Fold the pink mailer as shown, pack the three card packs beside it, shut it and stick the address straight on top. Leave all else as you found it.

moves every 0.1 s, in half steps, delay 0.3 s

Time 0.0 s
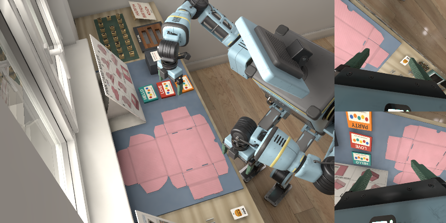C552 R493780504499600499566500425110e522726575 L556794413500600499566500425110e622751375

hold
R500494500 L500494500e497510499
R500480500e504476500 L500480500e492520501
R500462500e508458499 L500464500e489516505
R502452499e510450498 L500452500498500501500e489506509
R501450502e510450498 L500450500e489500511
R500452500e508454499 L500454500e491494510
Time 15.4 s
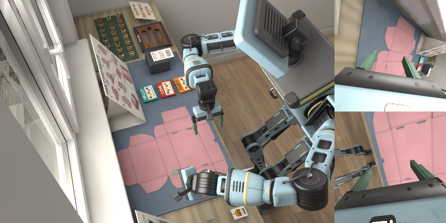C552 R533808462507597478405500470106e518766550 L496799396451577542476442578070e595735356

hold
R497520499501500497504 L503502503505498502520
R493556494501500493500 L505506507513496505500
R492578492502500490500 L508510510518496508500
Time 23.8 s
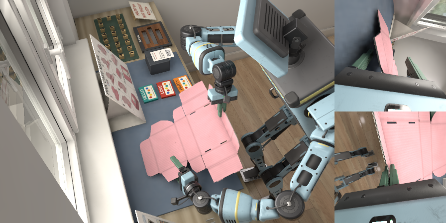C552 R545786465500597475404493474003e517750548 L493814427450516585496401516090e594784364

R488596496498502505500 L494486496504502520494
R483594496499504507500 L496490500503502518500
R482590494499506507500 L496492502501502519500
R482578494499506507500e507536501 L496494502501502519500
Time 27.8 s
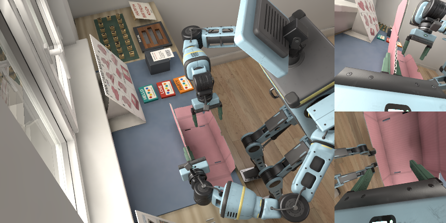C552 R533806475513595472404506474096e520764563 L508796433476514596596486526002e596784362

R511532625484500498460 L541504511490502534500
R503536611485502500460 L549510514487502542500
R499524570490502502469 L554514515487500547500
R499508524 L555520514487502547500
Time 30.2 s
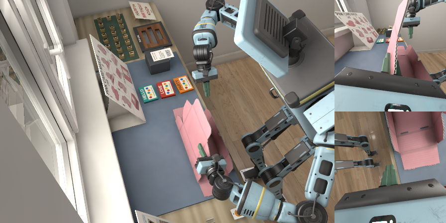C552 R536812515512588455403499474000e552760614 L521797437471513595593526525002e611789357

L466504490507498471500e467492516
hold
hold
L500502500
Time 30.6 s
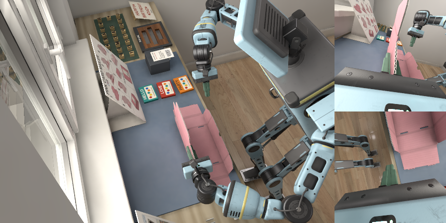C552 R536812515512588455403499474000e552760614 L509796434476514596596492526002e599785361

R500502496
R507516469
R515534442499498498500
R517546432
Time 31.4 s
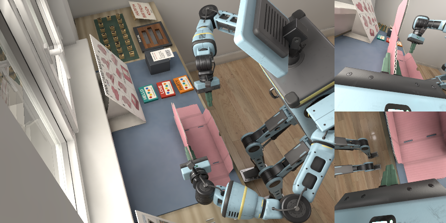C552 R539820503513588455404500473000e544766606 L509796434476514596596490526002e597784362

R456516482
R463518479
R466518471
R476516462
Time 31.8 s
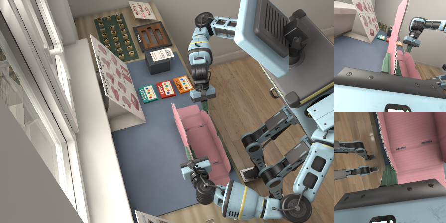C552 R531825496512588454404499474000e538772598 L509796433475514596596490526002e597784361

R483504459
R492500460501500502500e478502462
R501498461
R512498460
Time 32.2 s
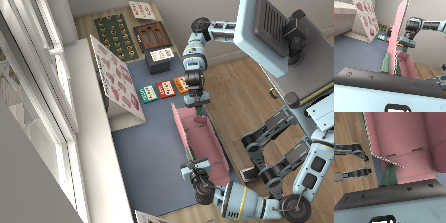C552 R525827489513588454404501473000e534774591 L509796433475514596596490526002e598784361

R522500465
R528500469
R529500475
R530500483
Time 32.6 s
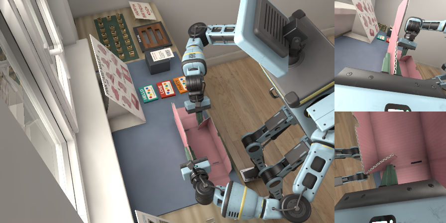C552 R526827481513588455404500473000e530775583 L509796433476514596596490526002e598784362

R526500489
R515500494
R499500498
R462500503
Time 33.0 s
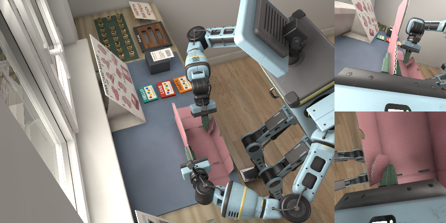C552 R533827476513588455404500473000e528777579 L509796433476514596596490525002e597784362

R425502507
R413502521
R418502538
R427500554
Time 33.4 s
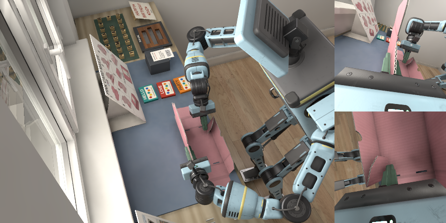C552 R528827476513588455404500473000e528777578 L509796433476514596596490526002e597784362

R435500564497500499500e516482543
R447502572492500497500
R452500572488500496500
R443500550486500497500
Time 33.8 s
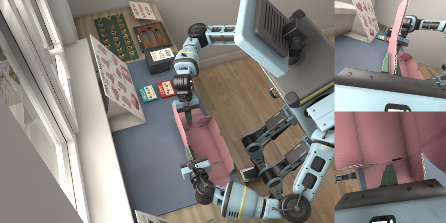C552 R511827485513588454404500473000e529775582 L509796433476514596596490526002e597784362

R430502518486500497500
R433502478488500496500
R450502452490500496500
R496500443493500499500
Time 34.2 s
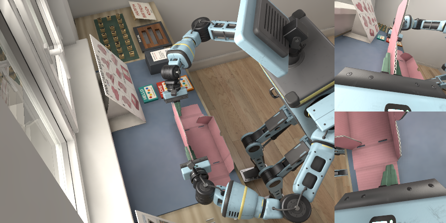C552 R499827498515583446404500473000e534774591 L509796434476514596596490526002e598785362

R538500452
R553500476
R551500492500502500500
R547502494500506500500
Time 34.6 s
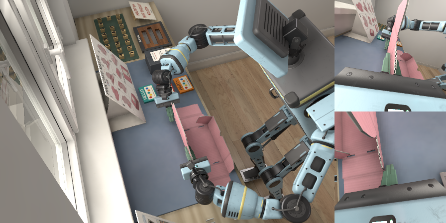C552 R493827489517579441404500473000e530777583 L509796434476514596596490526002e597784362

R547504487502512499500e508494518
R538502487504526500500e505488517
R530502483506540500500
R524500479509546501500
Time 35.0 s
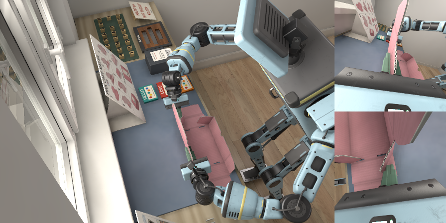C552 R503827487514579440403500476000e532777586 L509796433476514596596490526002e598784362

R520500475509546501500
R516500470510546498500
R509498468510546498500
R501498467508548499500
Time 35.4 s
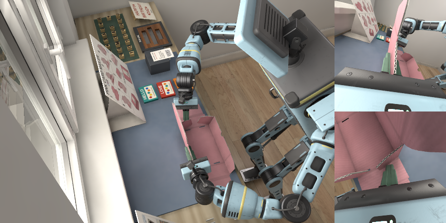C552 R509827483497582443400500505000e533775588 L509796434476514596596490525002e597785362

R497500467507548497500
R493500468508546494500
R488500470508544494500
R482500473507540497500e484506440
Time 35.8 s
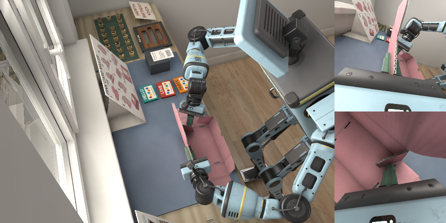C552 R511827476479586453408500539000e529779580 L509796433476514596596490525002e597785362

R482500477504534498500e488502451
R488500486502522499500
hold
hold
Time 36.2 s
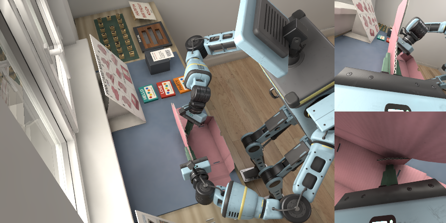C552 R508827470470589465425500566000e526782567 L509796433475514596596490526002e598785362

hold
R542484508497496499500
R581462518492492501500
R570430523480482504500
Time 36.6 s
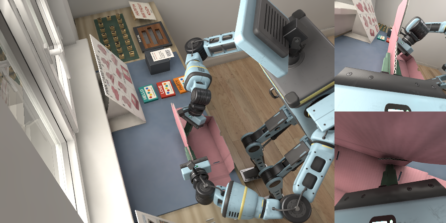C552 R507827468468589468429500570000e525782563 L509796433475514596596490526002e598785362

R538406523467470503500
R505416537458460504500e539456631
R485440554455456506540
R478462552459462506540
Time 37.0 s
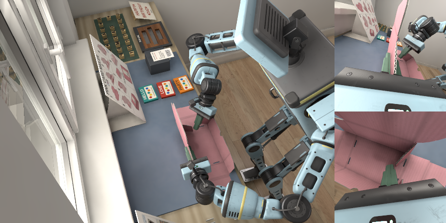C552 R520816472470584455422506563000e527781570 L509796433475514596596490526002e598785362

R478478541467472505540
R480486536473476503527e542468559
R480486536475478502500
R480486536477478503500
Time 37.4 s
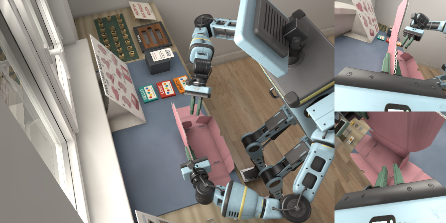C552 R517804482484565426408516534025e538773597 L509796434475514596596490526002e598785362

R480488534477478503500e531514524
R480486530476478504500e528528515
R482488529476478504500e523534508
R476484525474476504500e513544495
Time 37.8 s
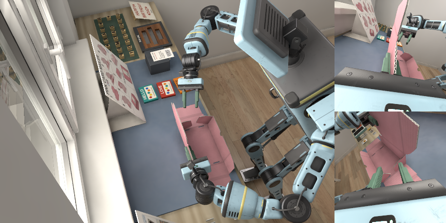C552 R513801490496551414403519516045e546768607 L509796434476514596596490526002e598785362

R448476511467472505500e487564462
R426472489464468506500
R434478451467472505500
R457486418476478504500
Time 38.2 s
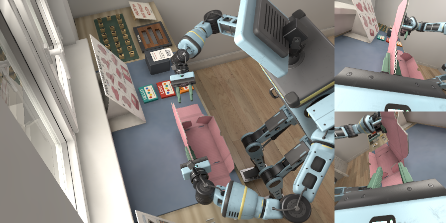C552 R507797496510534406402517495045e551775609 L509796434475514596596490526002e598785362

R494500401
R517510400498498501500
R524512417
R520510438501500502460
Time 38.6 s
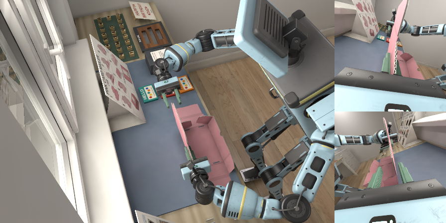C552 R495793484528514405404511473045e540789589 L509796434476514596596490526002e597785362

R510506468501500502460
R502502490500502500460
R500500500500502500471
hold
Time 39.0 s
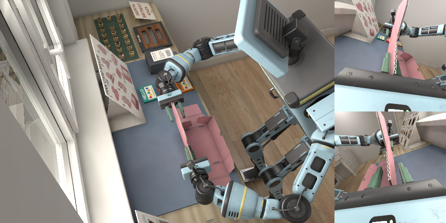C552 R500795468528514405404510473036e536793578 L509796434475514596596490526002e597785362

hold
L497502499500498500528
hold
hold
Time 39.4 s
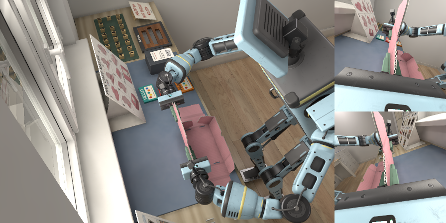C552 R499796468527514405404510474003e536794578 L509796434476514596596490525002e597785362

L500498500
L501498491497500499500
R501502502 L512492452490500498500
L525486408481500495500
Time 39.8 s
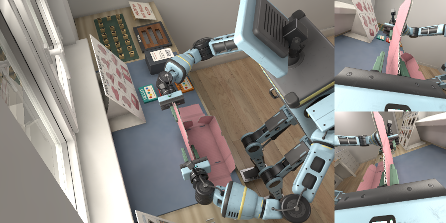C552 R500796468527514405404510474003e536794578 L509796434476513596596490526030e597785362

R504504500499500503500 L537486391475500493500
L550492397471500493500
L575510426460502493500e566442455
L599526451451506492470e579438456
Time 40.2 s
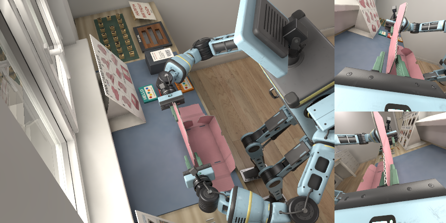C552 R500796468527514405404510474003e536794578 L512794420476524594596490527030e601780357

L610534468448506494500
L615540479447506492500
L611544502449504493500
L605548524454504493500
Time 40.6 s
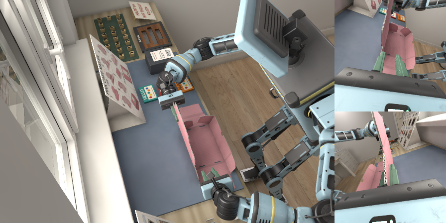C552 R500796468527514405404509474003e536794578 L530798405480553582596493528021e616768348

L602550538458504492500
L591546538460502493500
L556528525474502495500
L518510508
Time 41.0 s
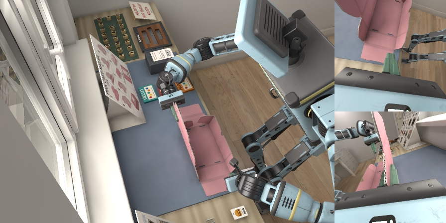C552 R500796468527514405404509474003e536794578 L554808407485580558596499527000e632760343

R500506500500498500500
hold
hold
L498516531
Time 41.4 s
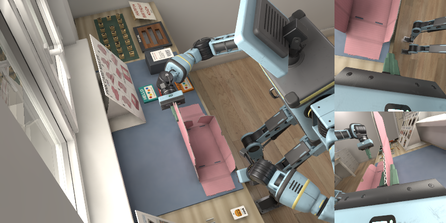C552 R500796468527514405404509474003e536794578 L564813411487588545596500527000e636760343

L494534563e450518505
L490546571e441528509
L486550560
L470548536
